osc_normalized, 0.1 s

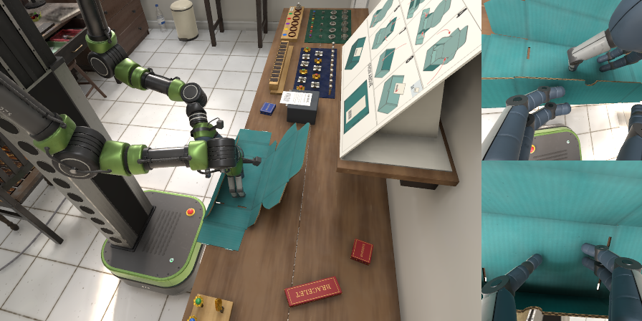R 521 -26 820, 10 0 -99, 16 -99 2, 60, tips 0 -39 146, 12 38 147, -12 38 147. L 448 49 845, 57 -24 -79, -14 -97 20, 85, tips 0 104 126, 12 -4 140, -12 7 135. Base. Camera 719 -549 1581, -22 62 -76, 97 23 -9

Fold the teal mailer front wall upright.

[0.000, 0.000, 0.000, 0.000, 0.000, 0.000, 0.03, 0.000, 0.000, 0.000, 0.000, 0.000, 0.000, 0.000, 0.000, 0.000, -0.101, 0.001, -0.003, -0.004, -0.029, 0.000, -0.32, 0.000, 0.000, 0.000, 0.000, 0.035, -0.012, 0.000, 0.000, 0.000, 0.000, 0.000, 0.000]
